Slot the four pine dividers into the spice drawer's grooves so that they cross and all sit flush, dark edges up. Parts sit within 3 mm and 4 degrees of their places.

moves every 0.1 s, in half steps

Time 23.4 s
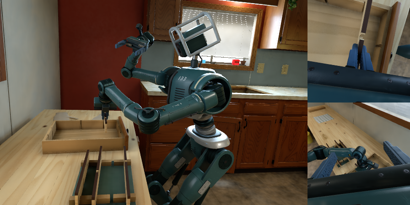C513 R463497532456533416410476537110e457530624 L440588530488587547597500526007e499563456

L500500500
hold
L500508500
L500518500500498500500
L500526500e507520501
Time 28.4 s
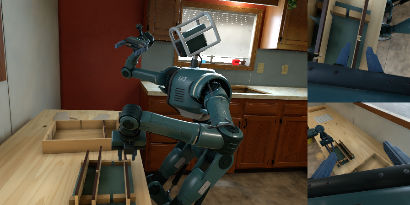C513 R463497532456533416410476537110e457530624 L482594433492587548598500518036e560559410

hold
hold
L499514502500502500500
L499528502
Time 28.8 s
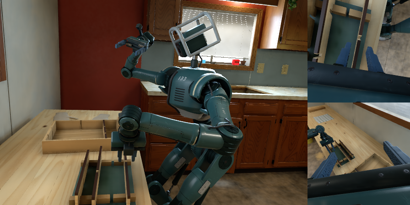C513 R463497532456533416410476537110e457530624 L482596433492587548599500517036e560560410

L499544502
L500552500
L500548500
L500534500
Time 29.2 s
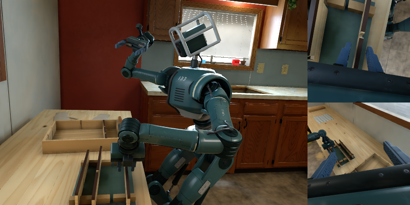C513 R463497532456533416410476537110e457530624 L482605434492587549599499517036e561562411

L500518500
hold
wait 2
L500500500500500500464
hold
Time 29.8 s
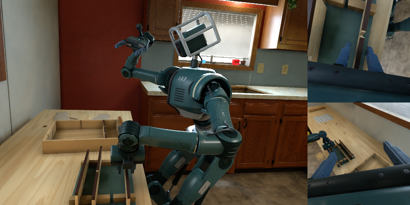C513 R463497532456533416410476537110e457530624 L482607434492587548599500517034e561563411

hold
hold
hold
hold
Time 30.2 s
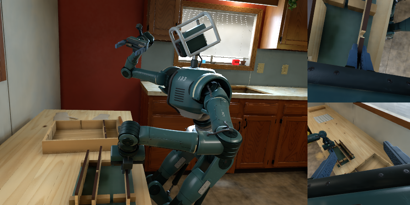C513 R463497532456533416410476537110e457530624 L482607434492587548599500517008e561563411

hold
hold
L500494500
L500484500
L500462500
